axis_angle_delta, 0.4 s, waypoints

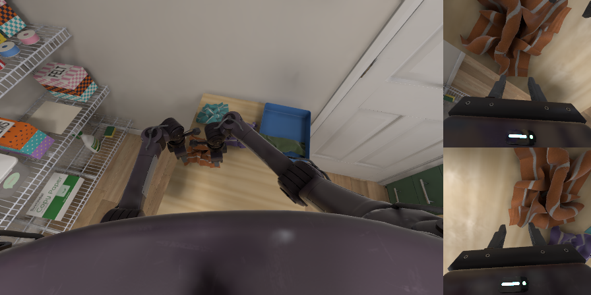R 473 8 817, 0 0 -100, 100 7 0, 48. L 499 161 817, 0 0 -100, -96 -29 0, 48. Base. Camera 122 -2 1554, 49 -2 -87, -4 -100 0

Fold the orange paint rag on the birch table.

right position: -0.9 0.1 -0.1; rotation: -0.27 -0.85 -0.45 3.2; gripper: 4.6
left position: -0.1 -0.1 -0.5; rotation: 0.09 -0.03 1.00 0.2
base: 0.0 0.0 0.0
